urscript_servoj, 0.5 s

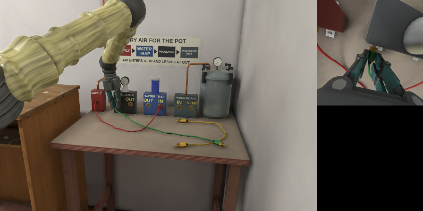R joints 115 12 44 81 -63 -60 39, 873 -40 70, 9 -10 -99, 23 -97 12, 19. Torso joints 643. Base. Camera -255 -746 487, 88 36 -31, 38 -93 2
servoj([2.0022, 0.2156, 0.7642, 1.4108, -1.1077, -1.0414, 0.6787])
rq_move(212)
set_torso([0.643])
set_base([0.000, 0.000, 0.0000])

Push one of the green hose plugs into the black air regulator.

servoj([1.9651, 0.1941, 0.7829, 1.3237, -1.0991, -1.0692, 0.6375])
rq_move(255)
set_base([0.000, 0.000, -0.0007])
